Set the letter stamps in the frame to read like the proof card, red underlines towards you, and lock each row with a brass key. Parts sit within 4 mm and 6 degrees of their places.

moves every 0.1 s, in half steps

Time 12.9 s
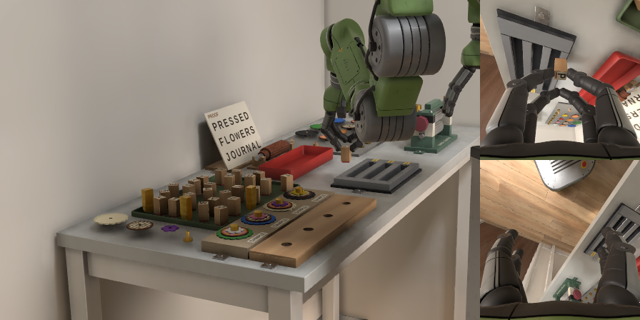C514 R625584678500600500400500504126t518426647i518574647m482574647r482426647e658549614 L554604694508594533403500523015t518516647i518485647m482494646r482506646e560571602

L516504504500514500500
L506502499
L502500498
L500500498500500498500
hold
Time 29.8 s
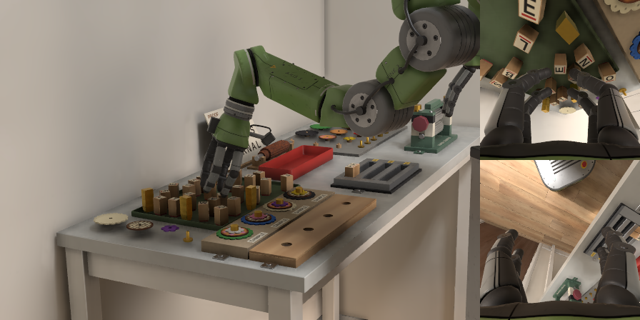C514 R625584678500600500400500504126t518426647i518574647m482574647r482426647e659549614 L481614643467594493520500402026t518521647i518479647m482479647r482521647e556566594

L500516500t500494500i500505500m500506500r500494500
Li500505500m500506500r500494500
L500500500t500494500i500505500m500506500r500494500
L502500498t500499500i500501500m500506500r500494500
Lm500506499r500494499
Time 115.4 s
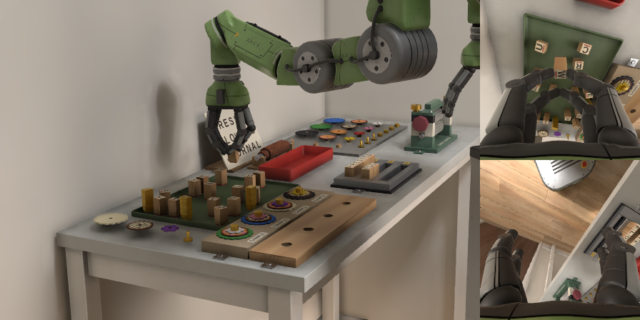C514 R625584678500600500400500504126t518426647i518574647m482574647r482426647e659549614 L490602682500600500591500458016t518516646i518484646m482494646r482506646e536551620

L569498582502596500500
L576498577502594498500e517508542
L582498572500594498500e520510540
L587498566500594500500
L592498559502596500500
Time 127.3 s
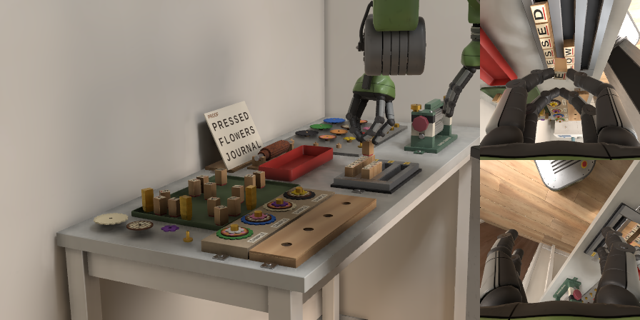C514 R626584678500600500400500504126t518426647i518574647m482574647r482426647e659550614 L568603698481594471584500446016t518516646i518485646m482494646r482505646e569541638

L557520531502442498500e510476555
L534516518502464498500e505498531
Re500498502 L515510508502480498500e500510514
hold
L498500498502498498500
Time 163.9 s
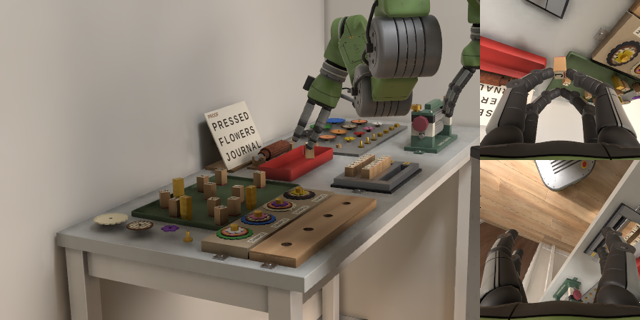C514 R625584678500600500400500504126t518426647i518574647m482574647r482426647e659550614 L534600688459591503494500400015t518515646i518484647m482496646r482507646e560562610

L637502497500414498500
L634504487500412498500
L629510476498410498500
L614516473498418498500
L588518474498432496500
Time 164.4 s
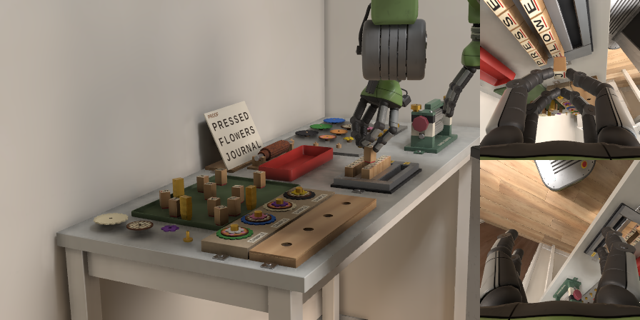C514 R626584678500600500400500504126t518426647i518574647m482574647r482426647e659550614 L567603683467591474564502423015t518515646i518484647m482496646r482507646e569544623

L559516478500452496500
L532510485500472496500e505494509
L515504492500486498500e502502504
Le500502504
hold
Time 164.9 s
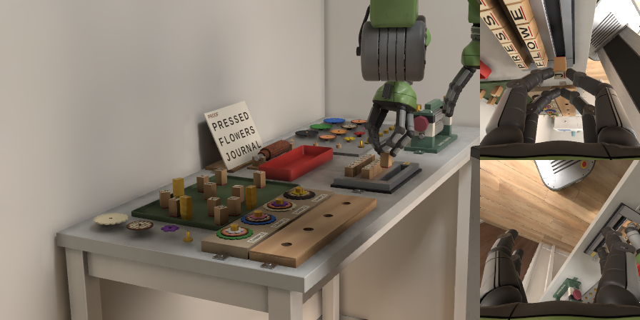C514 R626584678500600500400500504126t518426647i518574647m482574647r482426647e659550614 L573605681474591469578501437015t518515646i518484647m482496646r482507646e571541625

hold
L498500498500500498500
hold
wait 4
L498500498
hold
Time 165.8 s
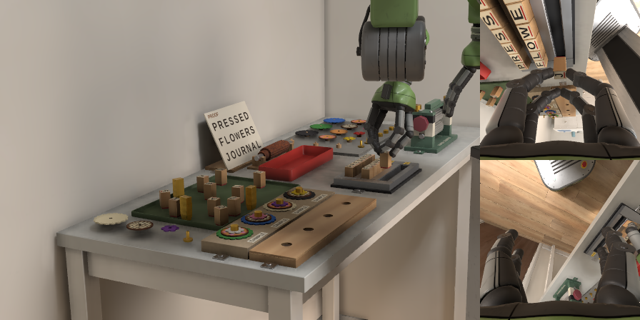C514 R626584678500600500400500504126t518426647i518574647m482574647r482426647e659550614 L573605681475592469578500437015t518515646i518484647m482496646r482507646e571542625

hold
hold
L498498496496492504500
L496500496493484505500
L498508498494488503500e500498516
Re500498500 L498514498498494502500e501514508
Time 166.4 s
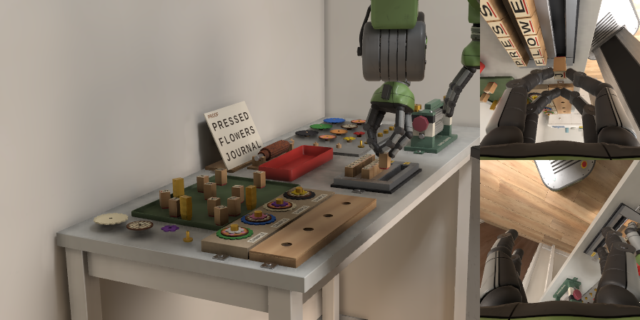C514 R626584678500600500400500504126t518426647i518574647m482574647r482426647e659550614 L573606680475590464582500443015t518515646i518484647m482496646r482507646e571540628

L500520498
L500526496
L500528496
L498526498
L498520498
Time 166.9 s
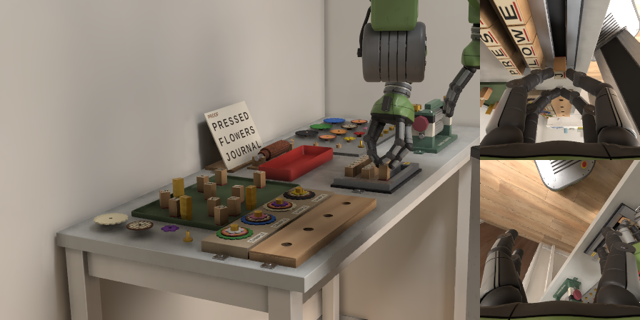C514 R626584678500600500400500504126t518426647i518574647m482574647r482426647e659549614 L573613680475590463582500443015t518515646i518484647m482496646r482507646e571545629

L498514496
L497506494
L497504494
hold
hold
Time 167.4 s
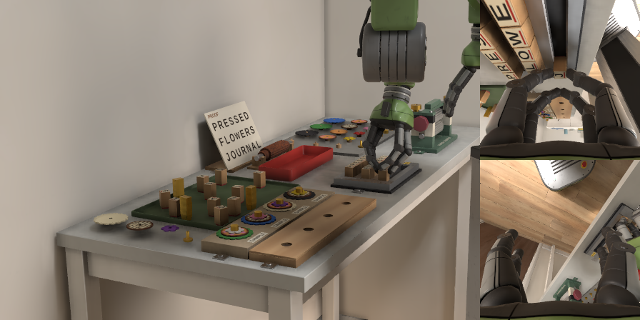C514 R626584678500600500400500504126t518426647i518574647m482574647r482426647e659549614 L572615679475590464582500443015t518515646i518484647m482496646r482507646e571546628

hold
L500500498t500495498i500507498m500506497r500494497
L500502498t500499500i500501500m500501500r500499500
Lt500501500i500499500m500499500r500501500
L500500498t500502500i500498500m500499500r500501500
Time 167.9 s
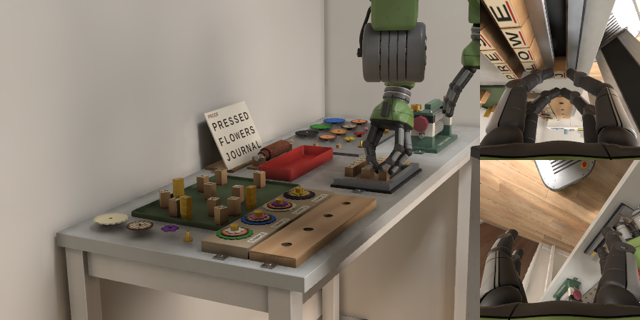C514 R626584678500600500400500504126t518426647i518574647m482574647r482426647e659549614 L572615679475590464582500443018t518517647i518483647m482494647r482508646e571547628

L498494498t500502500i500497500m500498500r500502500
L498488498t500502500i500497500m500497500r500503500
L498484498502500498500t500506500i500493500m500489500r500511500
L496482496507502495500t500504500i500496500m500487500r500511500
L487474494517508488500t500501500i500499500
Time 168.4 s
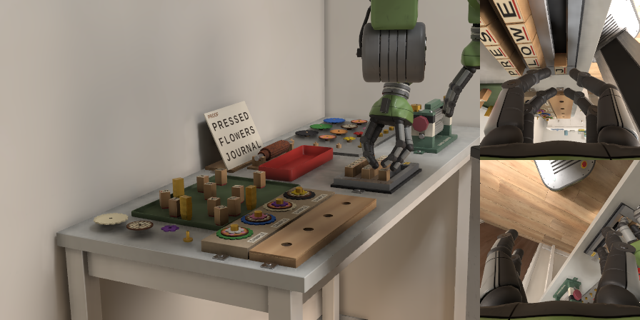C514 R626584678500600500400500504126t518426647i518574647m482574647r482426647e659549614 L572613679476590465582500443028t518522647i518478647m482488646r482515646e570545626

L475466491527514479500m500494500
L451472490531526473500i500502500
Re500498502 L427486490531538473500e465548418
L401498489527548475500e468552428
L387502487521556476500e474542449
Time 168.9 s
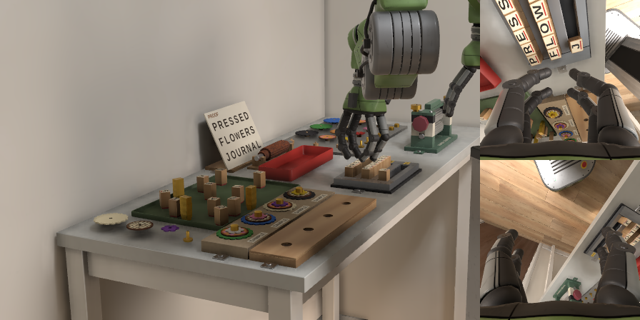C514 R626584678500600500400500504126t518426647i518574647m482574647r482426647e659549614 L557608678493600494564500423027t518521647i518479647m482479646r482521646e562554606

L375502482512560483500e477530473
L370500473505562494500
L368500461500564500500
L367498449500564502500
L370498437500562502500
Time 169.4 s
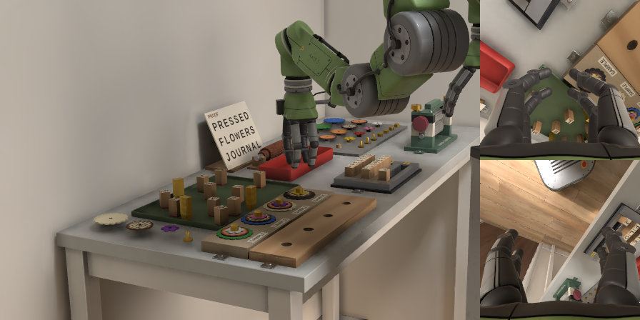C514 R626584678500600500400500504126t518426647i518574647m482574647r482426647e658550614 L523608670502600501513501401026t518521647i518479647m482479646r482521646e555560602

L376498426500562504500
L385500415500562504500
L394498404500562504500e479524488
L411498397501562510500
L426500393504562517500
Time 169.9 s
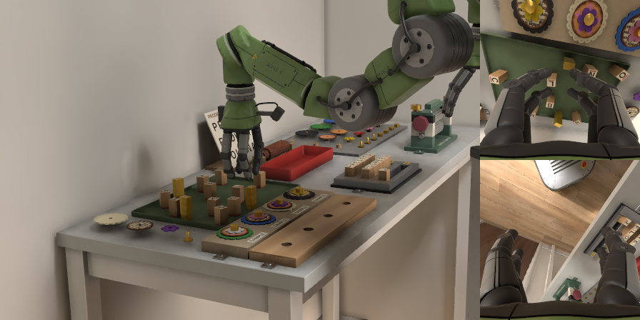C514 R625584678500600500400500504126t518426647i518574647m482574647r482426647e658550614 L494608648500600502459502409026t518521647i518479647m482479646r482521646e551566599

L443502395509560523500
L461504403515556526500
L477508421517546526500
L487508440520534522500
L494506463516522518500
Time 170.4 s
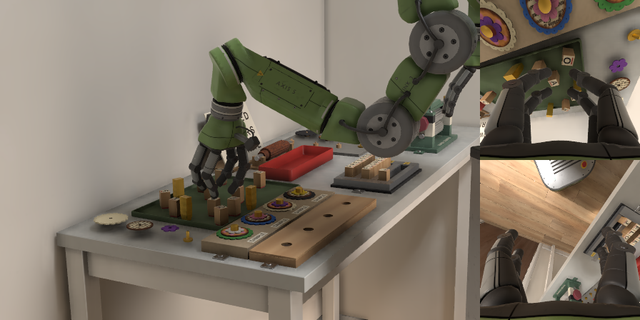C514 R625584678500600500400500504126t518426647i518574647m482574647r482426647e658550614 L483610626484597521424501436026t518521647i518479647m482479646r482521646e561574589

L498502482511510513500
L501500494505504507500
L500500498
hold
hold
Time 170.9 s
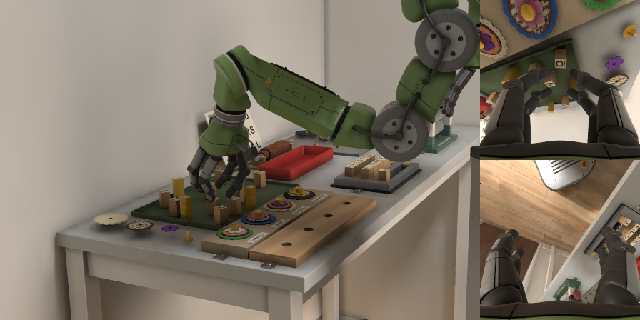C514 R625584678500600500400500504126t518426647i518574647m482574647r482426647e658550614 L482610624480594527420500440026t518521647i518479647m482479646r482521646e565576588

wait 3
L502500500
hold
hold
L502498498
hold
L502500498
L500510498
L500520498
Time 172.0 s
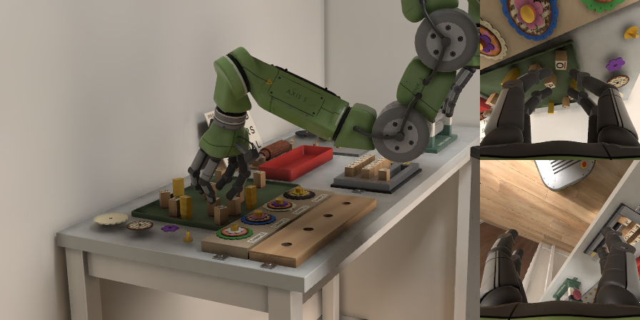C514 R625584678500600500400500504126t518426647i518574647m482574647r482426647e658550614 L483612624480594527420500440026t518521647i518479647m482479646r482521646e566576588

L500526498
L500524498t500496500i500503500m500502500r500498500
L500516498t500494500i500505500m500505500r500496500
L500506500t500494500i500506500r500496500
Lt500494500i500506500m500505500r500496500
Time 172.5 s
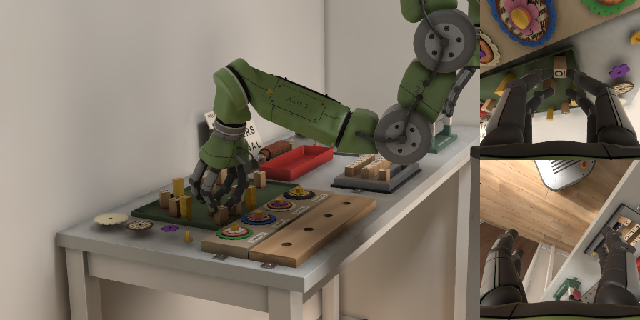C514 R625584678500600500400500504126t518426647i518574647m482574647r482426647e658550614 L482616624480594527420500440018t518516647i518483647m482483646r482517646e567577588

L502500500t500499499i500501499m500505500r500496500
Lt500500499i500500499m500505500r500496500
Lm500505500r500496500
Lm500505500r500495500
Lm500505500
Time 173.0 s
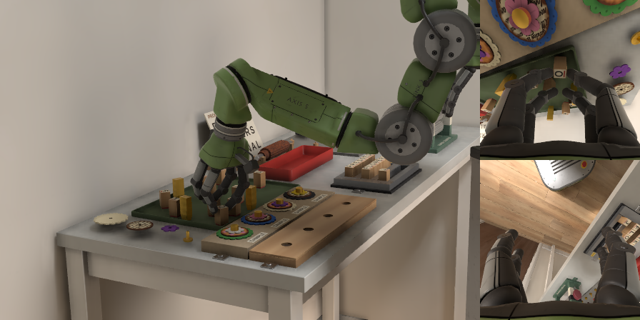C514 R625584678500600500400500504126t518426647i518574647m482574647r482426647e658550614 L482616624480594527420500440019t518517647i518482647m482491647r482511646e567577588

Lm500505500r500495500
Lm500505500r500495500
Lr500495500
Lt500498499i500503499m500503498r500498499
Lt500494498i500509497m500508496r500493496
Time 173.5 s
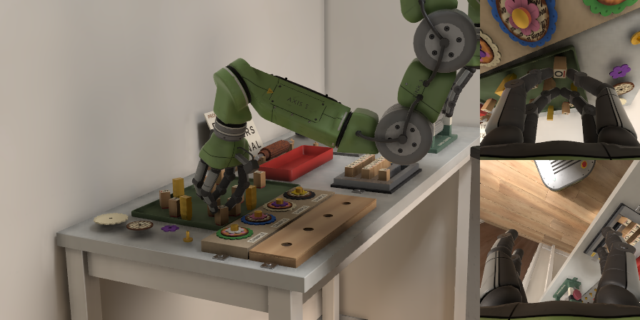C514 R625584678500600500400500504126t518426647i518574647m482574647r482426647e658550614 L482616624480594527420500440018t518516646i518483646m482494647r482508647e567577588

L500494498t500491496i500513495m500512493r500488493
L500486500498500500500t500491497i500513495m500513494
L500470500494500495500t500491497
L500454504491500491500
L496442514489494491500
